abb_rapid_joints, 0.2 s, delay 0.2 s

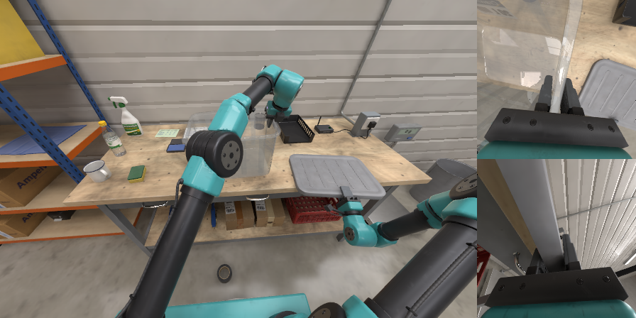R joints 55 39 124 131 95 -98, 482 -524 921, 96 -14 23, -23 3 97, 23. L joints -36 63 30 147 -87 33, 694 -207 1165, 33 12 -94, 0 -99 -13, 17. Camera 55 -6 1510, 76 -6 -65, -8 -100 0
T_ROB_R: MoveAbsJ [54.7,39.5,124.3,130.6,95.1,-97.9], vmax, fine, tool0;
T_ROB_R: g_MoveTo 22.8;
T_ROB_L: MoveAbsJ [-36.5,62.8,30.0,147.1,-87.4,33.4], vmax, fine, tool0;
T_ROB_L: g_MoveTo 17.3;

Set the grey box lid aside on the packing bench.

T_ROB_R: MoveAbsJ [54.6,31.4,127.8,130.9,92.4,-94.3], vmax, fine, tool0;
T_ROB_R: g_MoveTo 0.4;
T_ROB_L: MoveAbsJ [-39.9,56.8,43.0,145.0,-84.9,39.6], vmax, fine, tool0;
T_ROB_L: g_MoveTo 0.3;
